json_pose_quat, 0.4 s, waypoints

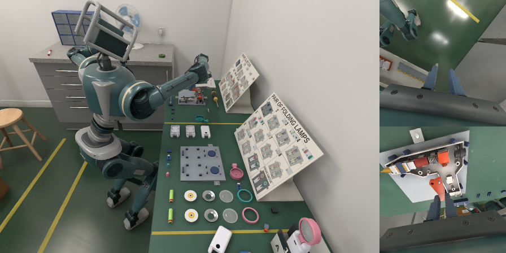R 536 -68 89, -24 22 -95, -68 -74 -1, 13. L 331 410 121, 0 0 -100, 43 90 0, 27. Base. Camera -365 -892 695, 59 53 -61, 69 -72 4
{"right": {"position": [0.536, -0.068, 0.089], "rotation": [0.063, -0.919, 0.358, 0.152], "gripper": 0.013}, "left": {"position": [0.331, 0.410, 0.121], "rotation": [0.001, -0.222, -0.975, -0.001], "gripper": 0.027}, "base": [0.000, 0.000, 0.000]}

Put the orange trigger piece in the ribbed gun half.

{"right": {"position": [0.549, -0.057, 0.058], "rotation": [0.071, -0.902, 0.397, 0.156], "gripper": 0.000}, "left": {"position": [0.330, 0.409, 0.122]}}
